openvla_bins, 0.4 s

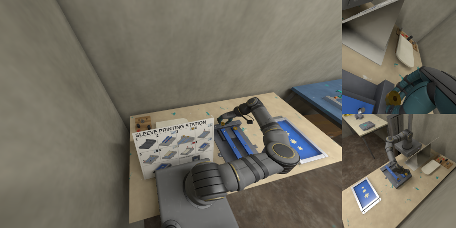R 352 64 774, 0 64 77, -98 -14 11, 19, tips 12 22 104, 17 55 106, 3 53 105. Base. Camera 735, 0 -64 -77

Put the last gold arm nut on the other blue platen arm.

140 146 129 129 125 125 15 128 128 128 128 128 128 128 128 128 128 128 128
